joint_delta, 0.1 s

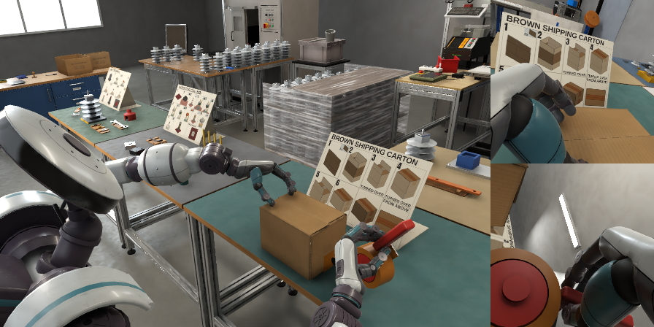R joints 119 75 -104 127 -61 -52 81, 766 -281 206, 98 -18 -1, 14 72 68, 16, tips 19 41 152, 34 76 154, 10 79 154. L joints 109 58 -69 111 74 -36 69, 802 103 184, 6 -77 -64, -99 1 -11, 70, tips 22 -13 153, 30 -103 155, 6 -103 154. Torso joints 290. Base. Camera 26 -706 796, 57 72 -41, 77 -64 -5

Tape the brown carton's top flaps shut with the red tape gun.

R463481507443403478662485t502522492i498489496m498489496 L496498497498492502501504t494503499i500500500m498498501 B500500500
